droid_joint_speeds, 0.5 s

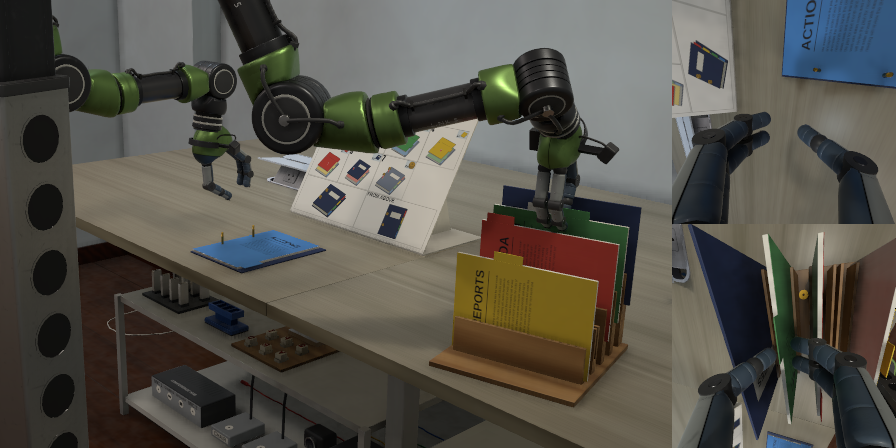R joints 72 17 88 46 -82 118, 343 -700 208, 19 -2 -98, -97 11 -19, 16, tips 0 -17 146, 12 16 147, -12 16 146. L joints -19 15 78 0 -103 -1, 583 49 104, 47 -17 -87, -82 30 -50, 29, tips 0 24 145, 12 -23 147, -12 -23 147. Torso joints 713. Base. Camera -968 -1007 565, 85 44 -28, 47 -88 2

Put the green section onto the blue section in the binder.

[0.00, 0.00, -0.01, 0.00, 0.01, -0.01, 0.87, 0.000, 0.000, 0.000, 0.000, 0.000, 0.000, 0.000, 0.000, 0.000, 0.00, 0.00, 0.00, 0.00, 0.00, 0.00, 0.77, 0.000, 0.000, 0.000, 0.000, 0.000, 0.000, 0.000, 0.000, 0.000, 0.000, 0.000, 0.000, 0.000]
